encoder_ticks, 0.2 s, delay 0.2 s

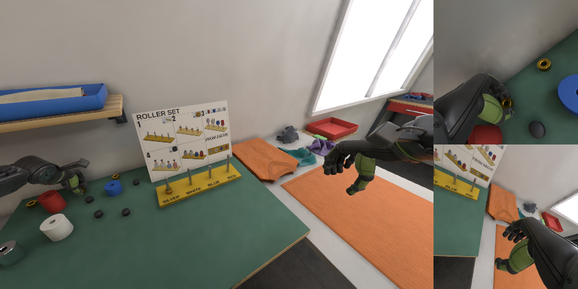R joints 89 76 -50 127 -93 96 -136, 378 -299 231, -1 0 -100, 100 9 -1, 49, tips 14 15 124, 21 79 125, 4 79 125, -13 80 122, -28 81 110. L joints 107 72 -123 78 73 -45 44, 537 554 16, 1 0 -100, -89 -45 -1, 20, tips 16 -28 124, 21 -62 125, 4 -64 126, -12 -57 122, -28 -59 109. Torso joints 352. Base. Head 0 32. Camera 110 1 494, 85 0 -52, 0 -100 0
3057,2917,1484,3496,995,3135,500,49,14,15,124,21,79,125,4,79,125,-13,80,122,-28,81,110,3267,2870,650,2939,2877,1540,2548,20,16,-28,124,21,-62,125,4,-64,126,-12,-57,122,-28,-59,109,352,0,0,2048,2050,2407

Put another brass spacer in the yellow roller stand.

3057,2917,1484,3496,995,3135,500,50,15,14,124,21,79,125,4,79,125,-13,80,122,-28,81,110,3271,2873,652,2941,2878,1536,2545,4,16,-42,120,20,-54,122,5,-58,124,-12,-57,122,-28,-59,109,352,0,0,2048,2052,2407
